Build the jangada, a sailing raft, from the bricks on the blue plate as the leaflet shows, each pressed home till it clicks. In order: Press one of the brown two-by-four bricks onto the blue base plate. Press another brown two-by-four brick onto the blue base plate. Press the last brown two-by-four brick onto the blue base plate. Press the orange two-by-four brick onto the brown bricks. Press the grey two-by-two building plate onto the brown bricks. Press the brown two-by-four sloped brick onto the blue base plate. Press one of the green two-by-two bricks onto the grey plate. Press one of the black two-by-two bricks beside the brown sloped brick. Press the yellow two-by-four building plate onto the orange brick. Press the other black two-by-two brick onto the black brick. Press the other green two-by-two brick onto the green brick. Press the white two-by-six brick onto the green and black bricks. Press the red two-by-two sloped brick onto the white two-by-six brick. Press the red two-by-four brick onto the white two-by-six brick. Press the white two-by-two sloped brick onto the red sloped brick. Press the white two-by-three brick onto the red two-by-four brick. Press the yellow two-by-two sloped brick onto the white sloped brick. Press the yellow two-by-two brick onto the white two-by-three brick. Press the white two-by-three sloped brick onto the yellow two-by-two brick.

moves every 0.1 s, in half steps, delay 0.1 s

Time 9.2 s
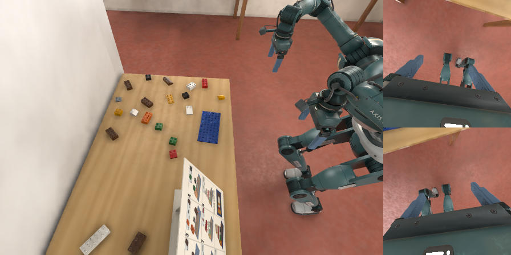C552 R598646458501600500506500600110e650601511 L598638353501600500506500600110e639595290

hold
R500494500 L500494500
R500482500e500482500 L500482500e500482500
R500466500e500464500 L500466500e500464500
R500454500e500456500 L500454500e500456500
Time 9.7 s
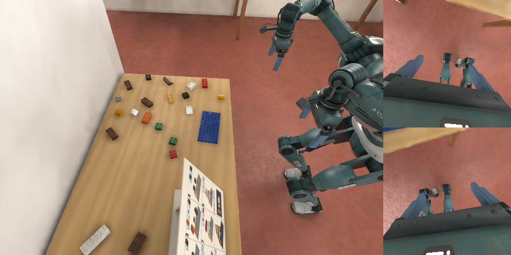C552 R598643458501600500506500600110e650600511 L598635353501600500506500600110e639594290

R500450500e499456498 L500450500e501456502
R500454500e499458498 L500454500e501458502
R500460500e500460500 L500460500e500460500
R500460500e500460500 L500462500e500460500
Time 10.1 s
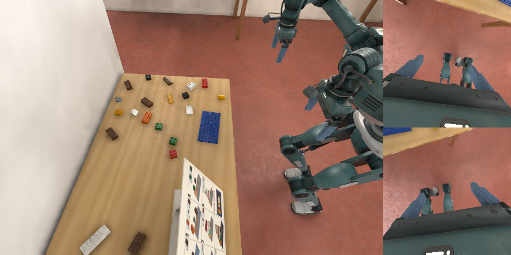C552 R598632459501600500506500600110e650588511 L598623353500600500506500600110e639582291

R500466500e501462502 L500466500e499462498
R500480500e499470503 L500478500e499470498
L500494500
hold
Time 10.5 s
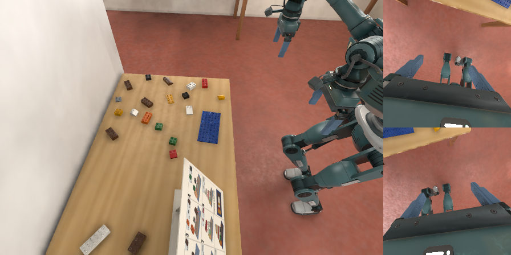C552 R598627458501600500506500600110e650582512 L598619353500600500506500600110e639576290

hold
hold
hold
L490496495497502503480
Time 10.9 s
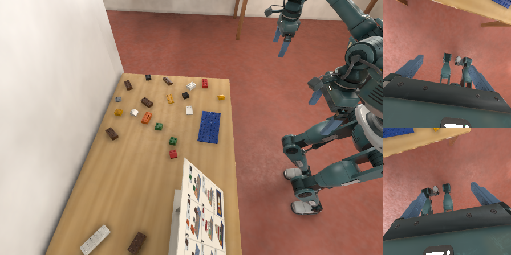C552 R598627459501600500506500600110e650582512 L598619353500600500506500600110e639576290

L479494488494506508500
L460492478493510515500
L439488466488514521500
L416484455483518529500
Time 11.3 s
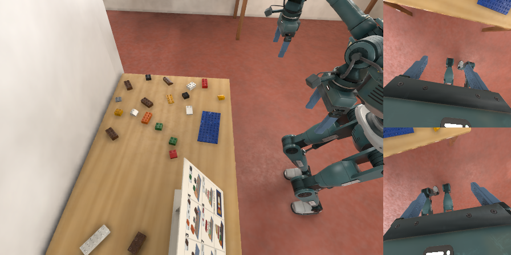C552 R598627459501600500506500600110e650582512 L592617349492600495512506599090e639576290

L404480449481522536500e503500497
L404478449484522538500e508500493
L411478451485520537500
L425482461487516530500
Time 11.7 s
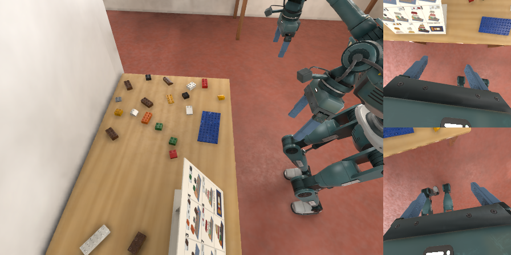C552 R598627459501600500506500600110e650582512 L569612337463592486524524594090e640577289

L441486472489514523500
L462490482493510517500
L479494488498504511500
L490498495
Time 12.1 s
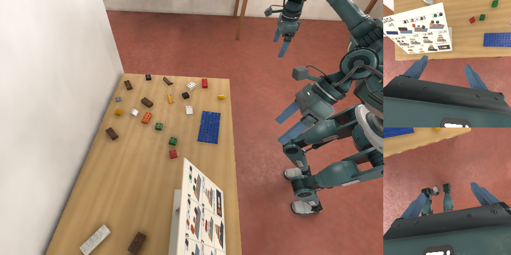C552 R598627459501600500506500600110e650582512 L560610333451586484527532591090e640578288

hold
L498500501
hold
L500500500500502500500
hold
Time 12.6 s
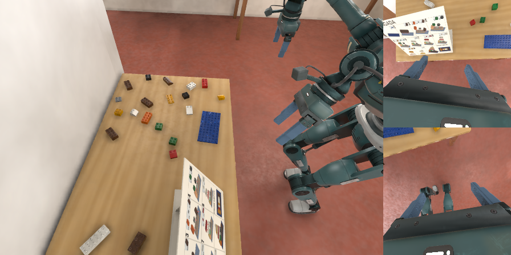C552 R598627459501600500506500600110e650582512 L559610332450585484527533591090e640578288

L500500500500500500500
hold
B501500499
B509503491
B523509477
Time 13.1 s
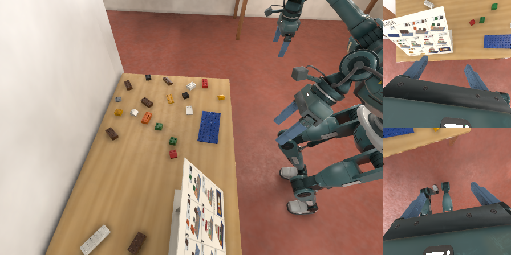C552 R598627459501600500506500600110e650582512 L559610332450585485527533591090e639578288

B537513464
B544515458
B542515460
B532512469
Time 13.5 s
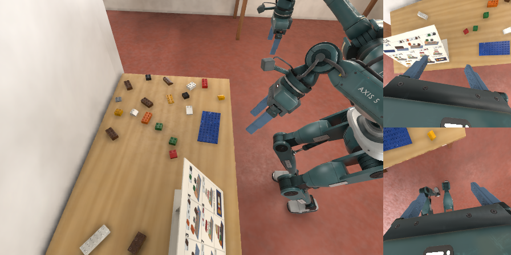C552 R588627465501600500517500598110e646582512 L536610344448585490537533587090e607578292

B516506483
B509504490
B515508483
B529516469
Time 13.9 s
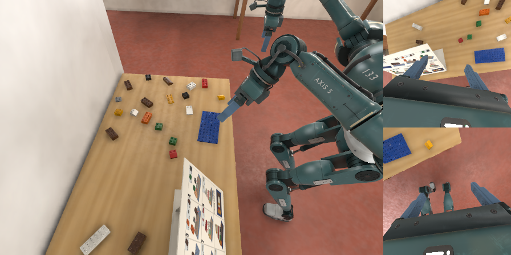C552 R585627469501600500522500597110e645582513 L526610351448585493541533585090e598578294

B540521459
B542522458
B535519464
B522512477
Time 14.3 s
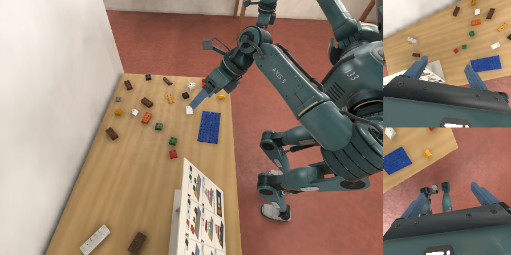C552 R576627475501600500534500594110e641582511 L503611365448585499552533579090e565578301

B509506490
B508507490
B517514479
B528521468
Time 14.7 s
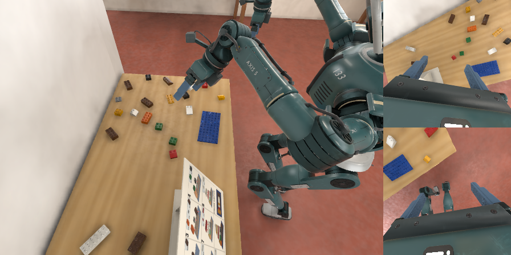C552 R574627477500600500538500593110e640582510 L498610370447585501555533577090e559578302

B534526462
B533526462
B527521468
B518514479
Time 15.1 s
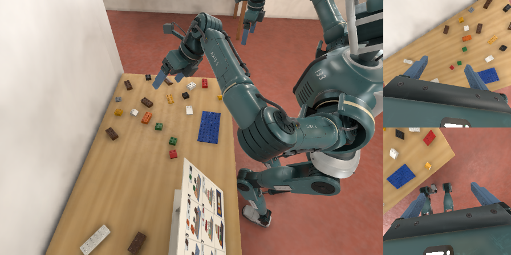C552 R568627480501600500547500588110e637582507 L480610382448585507563533571090e534578308

B508506491
B505506493
B511512485
B519520474
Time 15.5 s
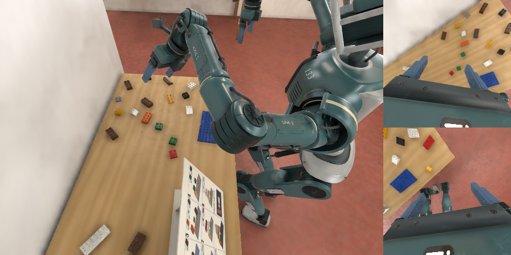C552 R566627482500600500552500585110e636582505 L473610388448585510566533568090e521578312

B525526466
B527528464
B525527466
B521522472
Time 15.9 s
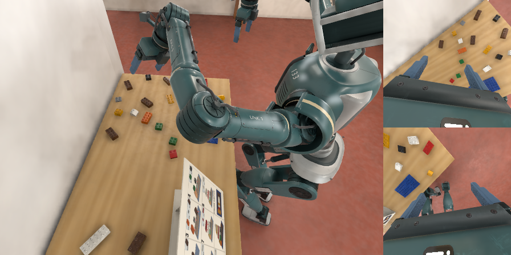C552 R562627484500600500559500581110e634582501 L461610399449585514572533562090e505578318

B514515481
hold
hold
hold
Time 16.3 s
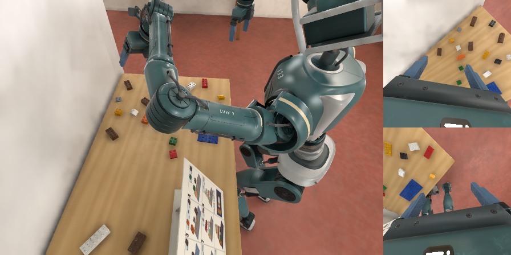C552 R558627486501600499564500577110e632582498 L453611406450585517575532557090e492578323

hold
hold
hold
hold
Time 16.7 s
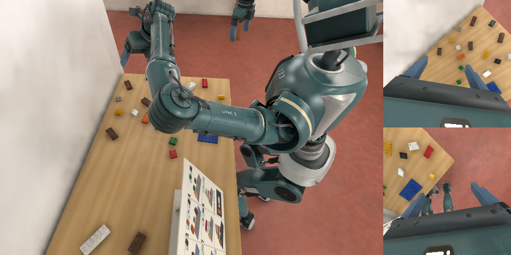C552 R559627485501600500564500577110e632582498 L454610406450585517575533557090e493578323

L493512498499500498462
L484528497501498497500
L470554494502498495500
L458576489503498490500
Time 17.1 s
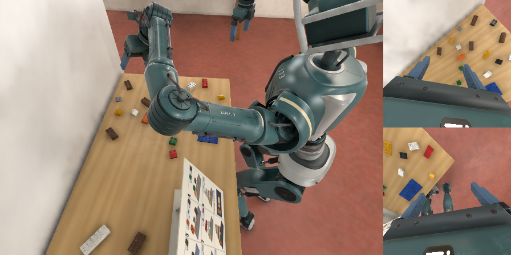C552 R559627486500600500564500577110e632582498 L451614406451586517575531558076e492580323

L447594487504496488500
L442604486507496489500e487542492
L440608487507496489500e487540498
L440608487506496487500e485544505
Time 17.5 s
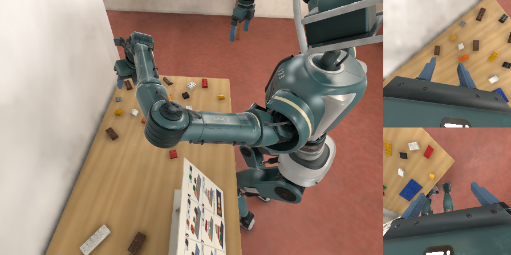C552 R559627485500600500564500577110e632582498 L438639402459589519576522562052e488591321

L438608488506496487500e485546512
L438608486507496489500e485546518
L438606486507496489500e485550524
L438606486505496490500e485554535
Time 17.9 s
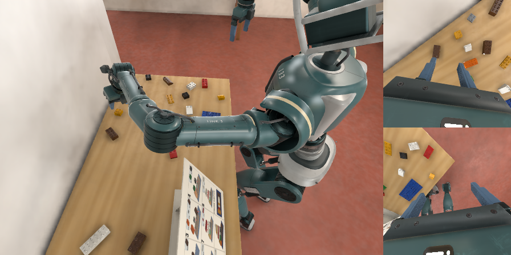C552 R559627485500600500564500577110e632582498 L426660400466592521576513564052e485599324

L438604488505496490500e488552544
L439600490506496492500
L447586493506498492500
L460570495504498494500
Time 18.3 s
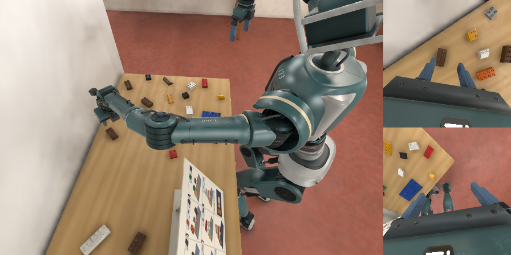C552 R559627486500600500564500577110e632582498 L412685396475594524574503567052e483614336

L476546498503498497500
L490526501
L498512501502500499500
L499506503
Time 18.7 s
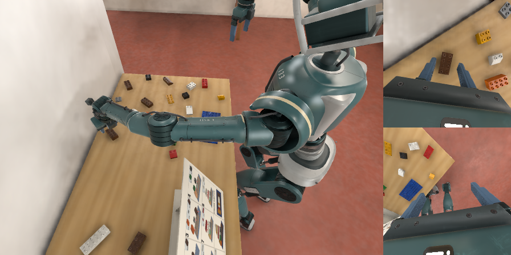C552 R559627486500600500564500577110e632582498 L409693396477594525574500567052e483620341

hold
hold
hold
L499500498
hold
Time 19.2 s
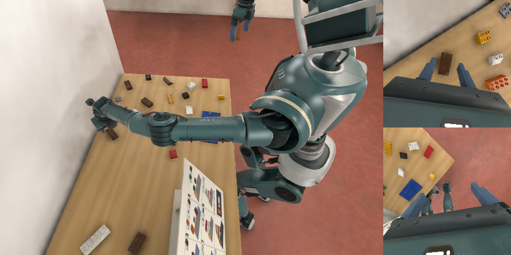C552 R559627485500600500564500577110e632582498 L409693396477594526574500567052e483621342

hold
hold
L501508497
L504518494500498500500
L504532492
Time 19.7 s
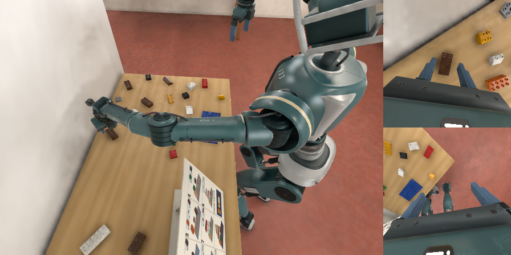C552 R559627486500600500564500577110e632582498 L410694395477594525574500568052e483622341

L502540495
L501534497
L500522500
L500510500
